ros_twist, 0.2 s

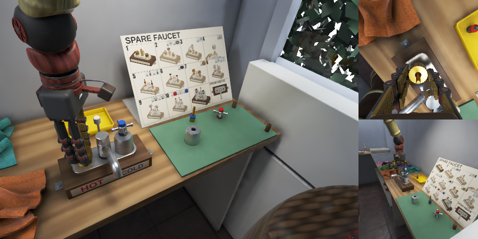R 441 384 963, 1 0 -100, 99 -16 0, 39. Camera 57 256 1350, 76 -20 -62, -19 -98 9

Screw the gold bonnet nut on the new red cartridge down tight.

twist: {linear: {x: -0.003, y: 0.002, z: 0.000}, angular: {x: 0.01, y: -0.03, z: -0.47}}
gripper: {position: 0.027}
